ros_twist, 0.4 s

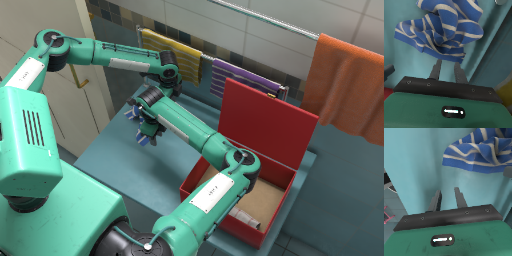R 540 81 84, -1 0 -100, 99 14 -1, 34. L 697 129 75, -2 0 -100, 100 9 -2, 33. Base. Camera -87 -480 1328, 48 31 -82, 53 -85 -1

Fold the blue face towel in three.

right_twist: {linear: {x: 0.018, y: 0.114, z: -0.050}, angular: {x: -0.01, y: -0.01, z: -0.50}}
right_gripper: {position: 0.034}
left_twist: {linear: {x: 0.033, y: -0.011, z: -0.044}, angular: {x: 0.00, y: 0.00, z: -0.42}}
left_gripper: {position: 0.033}
cmd_vel: {linear: {x: 0.000, y: 0.000}, angular: {z: 0.000}}
